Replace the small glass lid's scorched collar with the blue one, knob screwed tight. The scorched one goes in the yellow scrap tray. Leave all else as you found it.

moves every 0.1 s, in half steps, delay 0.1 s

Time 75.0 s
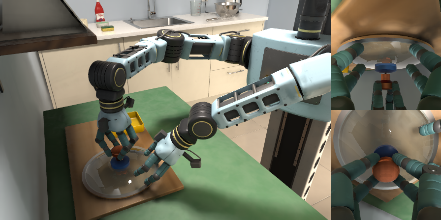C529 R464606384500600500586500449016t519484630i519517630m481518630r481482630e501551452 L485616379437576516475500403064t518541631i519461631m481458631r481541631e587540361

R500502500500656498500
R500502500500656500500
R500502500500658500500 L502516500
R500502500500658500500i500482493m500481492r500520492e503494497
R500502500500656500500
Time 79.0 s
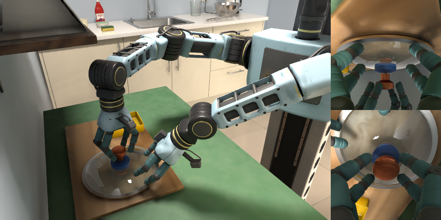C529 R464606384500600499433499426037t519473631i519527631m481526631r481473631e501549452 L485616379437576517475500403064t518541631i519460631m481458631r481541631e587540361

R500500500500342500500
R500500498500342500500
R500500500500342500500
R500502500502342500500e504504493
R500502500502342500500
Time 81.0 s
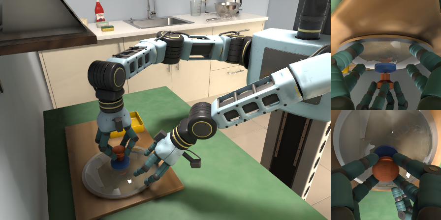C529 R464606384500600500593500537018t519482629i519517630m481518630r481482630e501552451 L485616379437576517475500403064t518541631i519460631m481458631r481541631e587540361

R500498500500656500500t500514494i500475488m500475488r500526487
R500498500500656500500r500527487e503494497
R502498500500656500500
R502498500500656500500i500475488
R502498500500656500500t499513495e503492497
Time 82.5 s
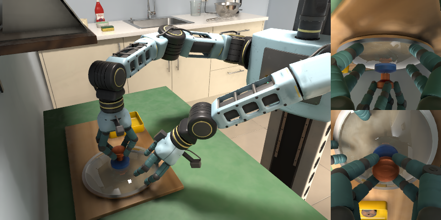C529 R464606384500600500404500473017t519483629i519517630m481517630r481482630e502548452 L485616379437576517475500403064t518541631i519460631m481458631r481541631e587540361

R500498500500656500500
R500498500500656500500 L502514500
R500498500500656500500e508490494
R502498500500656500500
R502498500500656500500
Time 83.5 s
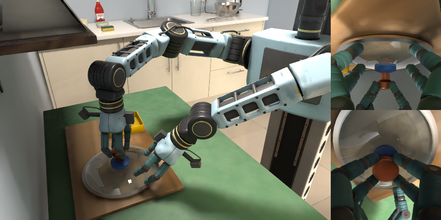C529 R464606384500600500516500599020t519482630i519518630m481519630r481481631e503546450 L485616379437576517475500403064t518541631i519460631m481458631r481541631e587540361

Rt500494500i500506500m500506500r500494500
Rt499492501i500508500m500507500r500493500
Rt499495501
Ri500503500m500503500r500497500
R502500499500492500500i500501501
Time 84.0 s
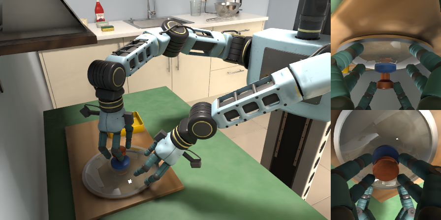C529 R464606385500600500524500597036t518474630i519526630m481526630r481474631e503545450 L485616379437576517475500403064t518541631i519460631m481458631r481541631e587540361

R502500499500450502500m500500501
R502502499500402502500
R502502500500366502500e495508503
R502502500500348500500
R502500500500344500500
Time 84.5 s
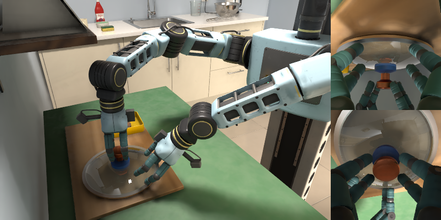C529 R464606384499600500473500596037t518474631i519527631m481527631r481473631e503546451 L485616379437576517475500403064t518541631i519460631m481458631r481541631e587540361

R502500500500340500500e498508501
R500500500500340500500
R500500500500340500500
R500500500500342500500
R500500500500342500500e499510498
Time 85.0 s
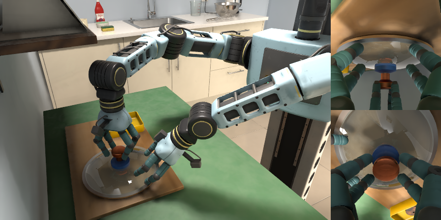C529 R464606384500600499402500519037t518474631i519527631m481527631r481473631e502547451 L485616379437576517475500403064t518541631i519460631m481458631r481541631e587540361

R500500500500340500500
R500500500500340500500
R502500500500340500500e501504496
R502500500500342500500
R500500500500342500500
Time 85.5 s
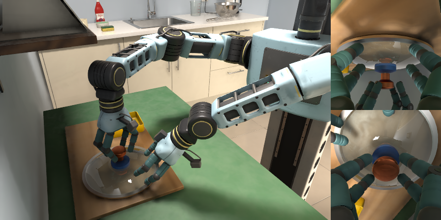C529 R464606384500600499439500420037t518474631i519527631m481527631r481473631e501549452 L485616379437576516475500403064t518541631i519460631m481458631r481541631e587540361

R500500500500340500500
R500500500500340500500e501508494
R502502500500340500500
R502500500500340500500
R502500500500340500500
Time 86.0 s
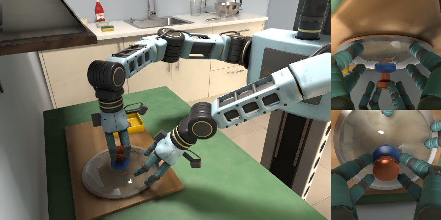C529 R464606384501600500544499410037t518474631i519527631m481527631r481473631e501551451 L485616379437576516475500403064t518541631i519460631m481458631r481541631e587540361

R500500500500342500500e501504494
R500500500500342500500
R502500499500340500500
R502500499500340502500t500504501i500495500m500494500r500504501
R502500500500340502500e499500498
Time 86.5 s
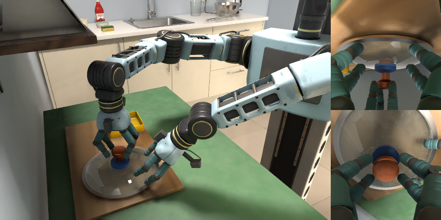C529 R465606384501600501600499499037t518474631i519527631m481527631r481473631e501552451 L485616379437576516475500403064t518541631i519460631m481458631r481541631e587540361

R500500500500348502500t500504500i500494500m500494500r500505500
R500500500500380500500t500506500i500494500m500494500r500506500
R500500500500422500500t500502499i500498499m500498499r500503499
R500500500500472500500t500506498i500492497m500491497r500509497
R500500500500514500500t500512495i500482492m500481492r500519492
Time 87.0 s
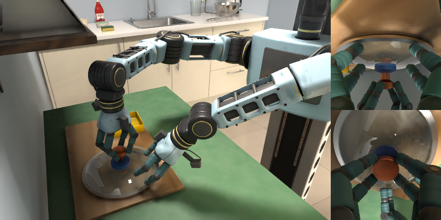C529 R464606384500600501566500575024t518480631i519520631m481520631r481479631e501552451 L485616379437576516475500403065t518541631i519460631m481458631r481541631e587540361

R502500500500566500500t500518493i500473488m500472487r500527488
R502498500500608500500t500517493m500473487e501496494
R502498500500638500500
R500498500500650500500
R500498500500656500500t500515494m500475488r500524489e504492493
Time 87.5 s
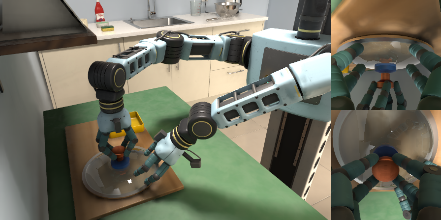C529 R464606384500600500596500528018t519483630i519517630m481517630r481482630e501552452 L485616379437576517475500403064t518541631i519460631m481458631r481541631e587540361

R502498500500656500500i500477489
R502498500502656500500
R502498500500656500500
R502498500500656500500
R502498500500656500500t499514495i500478490m500476489r500523490e502494499
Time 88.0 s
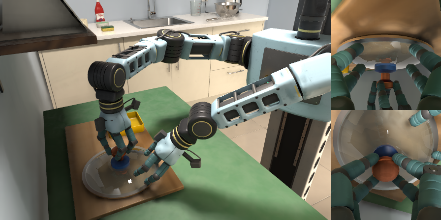C529 R464606384500600500570500428018t519483629i519517630m481517630r481482630e501551451 L485616379437576517475500403065t518541631i519460631m481458631r481541631e587540361

R502498500500656500500
R502498500500656500500
R502498500500656500500e503492497
R502498500500656500500t499513495i500479491m500478489r500522490
R502498500500658500500
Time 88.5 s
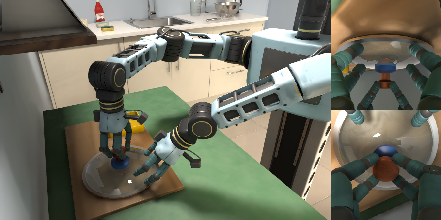C529 R464606384500600500469500405018t519483630i519517630m481517630r481482630e501550452 L485616379437576517475500403065t518541631i519460631m481458631r481541631e587540361

R502498500498658500500t499512495m501478490r501521491e501490496
R500498500498656500500i501480491
R500498500500656500500
R502498500500656500500
R502498500500656500500t500513495i501479491m501477489r501522490e505492497
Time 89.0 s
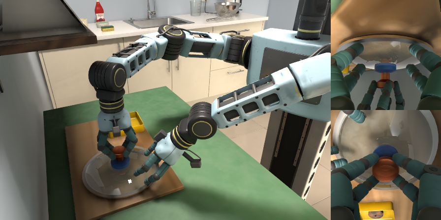C529 R464606384500600499401500483018t519483630i519517630m481517630r481482630e502548452 L485616379437576517475500403065t518541631i519460631m481458631r481541631e587540361

R502498500500656500500
R502498499500656500500
R502498499500656500500e506490491
R502498499500656500500
R502498499500656500500
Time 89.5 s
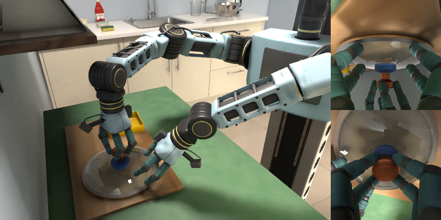C529 R464606384500600500439500579018t519483630i519517630m481517630r481482630e502547451 L485616379437576517475500403065t518541631i519460631m481458631r481541631e587540361

R502498500500650500500t499510497i501484494m501483493r501517494
R500498500500618500500t500503499i500494498m500494498r500506498
R500498500500580500500t500499500i500501500m500501500r500499500e506494493
R500498500500542500500t500497500i500503500m500503500r500497500
Rt500495500i500505500m500505500r500495500
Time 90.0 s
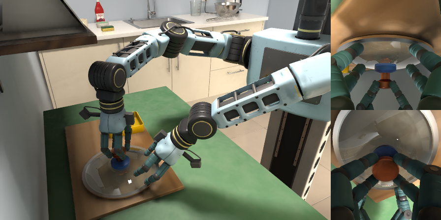C529 R464606384500600500519500598021t519481630i519519630m481519631r481481630e503546450 L485616379437576516475500403065t518541631i519460631m481458631r481541631e587540361

Rt500493500i500507500m500508500r500493500
Rt499493501i500508501m500508500r500494500
Rt499496501i500505501m500505501
Ri500502501
R502500500502472500500m500499500
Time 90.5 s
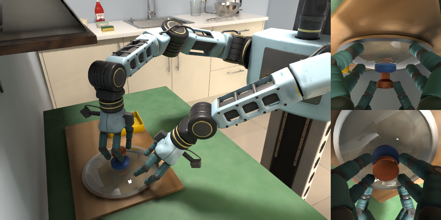C529 R464606384500600500523500597037t518473631i519527631m481527631r481473631e503545450 L485616379437576516475500403065t518541631i519460631m481458631r481541631e587540361

R502500500502426500500m500499500
R502500500500382500500
R502500500500356500500e497508505
R500500500500346500500
R500500500500342500500
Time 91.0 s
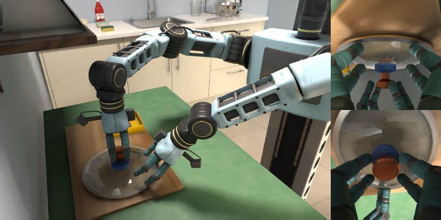C529 R465606384500600500462500593037t518473631i519527631m481526631r481473631e503546451 L485616379437576516475500403065t518541631i519460631m481458631r481541631e587540361

R500500500500340500500r500500501e498508501
R500502500500340500500
R502502500500340500500
R502502500500340500500
R500500500500340500500e499508498
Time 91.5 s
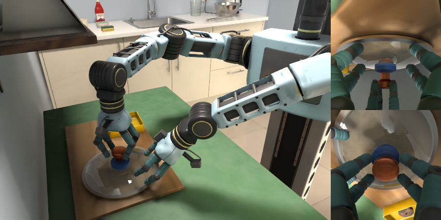C529 R464606384499600500400499508037t518473631i519527631m481526631r481473631e502548451 L485616379437576516475500403065t518541631i519460631m481458631r481541631e587540361

R500500500500340500500
R500500500500340498500
R502500500500340498500
R500500500500342500500e499508494
R500500500500342500500
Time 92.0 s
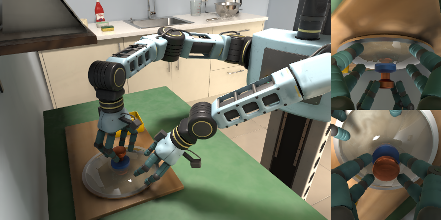C529 R464606384500600499449500414037t518473631i519527631m481526631r481473631e501550452 L485616379437576516475500403065t518541631i519460631m481458631r481541631e587540361

R500500500500342500500
R502500499500340500500e502504492
R502500499500340500500
R502500499500340500500
R500500500500340500500
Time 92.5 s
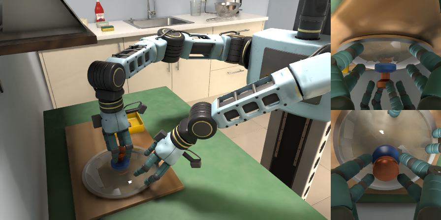C529 R464606384501600500554499416037t518473631i519527631m481526631r481473631e501551451 L485616379437576516475500403065t518541631i519460631m481458631r481541631e587540361

R500500500500340500500e503504497
R500500500500340500500
R502500500500340502500
R502500500500340502500t500505500i500495500m500495500r500506500
R502500500500342500500e500504498
